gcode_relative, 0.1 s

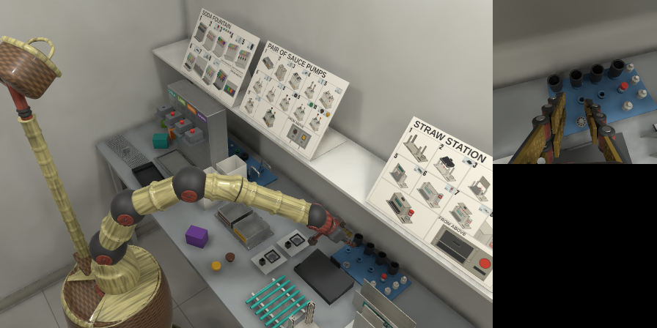R 761 -470 154, 61 -14 -78, -23 -97 -1, 29. Base. Camera -140 -1034 1398, 46 60 -65, 79 -62 -2

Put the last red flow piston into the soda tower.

G91 G1 X6.9 Y-23.2 Z-8.2 A0.1 B0.1 C-0.4 S29.1
